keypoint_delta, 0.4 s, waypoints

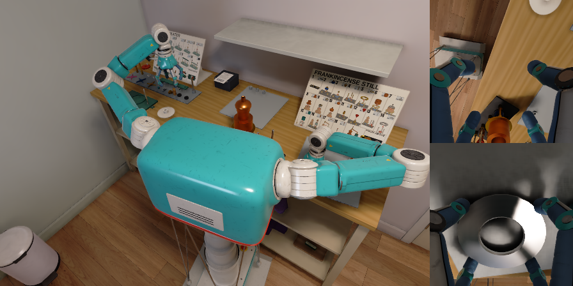R 343 914 718, 0 100 0, 10 0 -99, 92, tips 0 -53 124, 54 0 123, 0 52 124, -51 0 124. L -250 621 1063, 0 100 0, -51 0 86, 80, tips 0 47 123, 47 0 123, 0 -46 123, -47 0 123. Base. Camera 1798, -5 70 71, 100 8 0

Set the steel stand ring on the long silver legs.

R492465506496501484506501515t500509500i480500499m500482499r519500499 L500500500498500504502500496t500500500i500500500m500500500r500500500 B500500500
